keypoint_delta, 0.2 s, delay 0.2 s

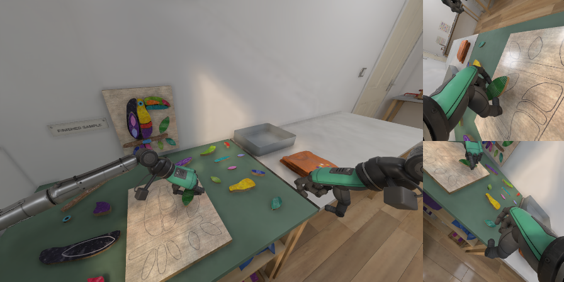R 282 339 256, 0 100 0, -61 0 79, 25, tips 16 20 106, 17 75 108, 6 43 74, -10 40 66, -21 39 60. L -88 433 369, 1 97 25, -100 -1 6, 22, tips 17 -21 106, 17 -73 107, 6 -44 65, -10 -42 58, -22 -42 52. Base. Camera 1288, 0 48 88, 100 1 0

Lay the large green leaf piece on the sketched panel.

R500500500503500497497500504t500501500i500500500m500501501r500500500l501500500 L510510490511501500501500495t500498500i501503499m500500502r500500501l500500501 B500500500
